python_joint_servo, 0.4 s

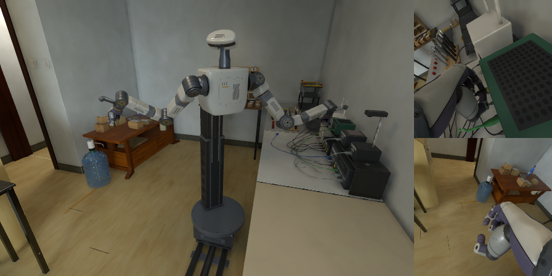R joints -44 15 103 109 8 -105 87, -191 -693 286, 5 -33 -94, -99 -13 0, 11, tips 17 28 106, 17 66 108, 7 43 74, -10 40 66, -21 39 59. L joints 29 24 66 79 -47 -84 66, 275 781 180, 15 16 -98, 76 -65 0, 0, tips 17 -37 105, 19 -56 108, 7 -45 63, -10 -43 56, -22 -42 51. Torso joints 830. Base. Camera 1206 -669 719, -83 39 -39, 43 90 -1
right.servo_j([-0.766, 0.262, 1.802, 1.903, 0.142, -1.840, 1.520])
right.gripper.move(0.011)
right.move_thumb(0.017, 0.028, 0.106)
right.move_index(0.017, 0.066, 0.108)
right.move_middle(0.007, 0.043, 0.074)
right.move_ring(-0.010, 0.040, 0.066)
right.move_little(-0.021, 0.039, 0.059)
left.servo_j([0.509, 0.417, 1.148, 1.376, -0.820, -1.470, 1.146])
left.gripper.move(0.000)
left.move_thumb(0.017, -0.037, 0.105)
left.move_index(0.019, -0.056, 0.108)
left.move_middle(0.007, -0.045, 0.063)
left.move_ring(-0.010, -0.043, 0.056)
left.move_little(-0.022, -0.042, 0.051)
torso.move(0.830)
base.move(0.000, 0.000, 0.000)

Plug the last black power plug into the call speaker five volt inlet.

right.servo_j([-0.766, 0.260, 1.801, 1.913, 0.141, -1.846, 1.521])
right.gripper.move(0.012)
right.move_index(0.018, 0.066, 0.108)
right.move_ring(-0.010, 0.041, 0.066)
left.servo_j([0.529, 0.440, 1.135, 1.320, -0.828, -1.458, 1.170])
left.move_thumb(0.023, -0.066, 0.082)
left.move_index(0.027, -0.027, 0.081)
left.move_ring(-0.010, -0.043, 0.055)
